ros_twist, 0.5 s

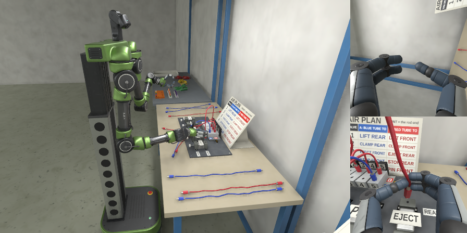R 590 -61 129, 98 9 -15, 11 -98 14, 0, tips 0 -8 128, 12 8 130, -12 10 130. L 428 582 361, 96 -17 21, 22 3 -97, 24, tips 0 21 129, 12 -20 130, -12 -20 130. Base. Camera 229 -1274 804, 10 91 -40, 99 -11 0

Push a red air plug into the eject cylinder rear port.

right_twist: {linear: {x: 0.003, y: 0.002, z: -0.013}, angular: {x: -0.08, y: 0.01, z: 0.02}}
right_gripper: {position: 0.000}
right_thumb: {thumb_x: 0.000, thumb_y: 0.000, thumb_z: 0.000}
right_index: {index_x: 0.000, index_y: 0.000, index_z: 0.000}
right_middle: {middle_x: 0.000, middle_y: 0.000, middle_z: 0.000}
left_twist: {linear: {x: 0.000, y: 0.000, z: 0.000}, angular: {x: 0.00, y: 0.00, z: 0.00}}
left_gripper: {position: 0.024}
left_thumb: {thumb_x: 0.000, thumb_y: 0.000, thumb_z: 0.000}
left_index: {index_x: 0.000, index_y: 0.000, index_z: 0.000}
left_middle: {middle_x: 0.000, middle_y: 0.000, middle_z: 0.000}
cmd_vel: {linear: {x: 0.000, y: 0.000}, angular: {z: 0.000}}
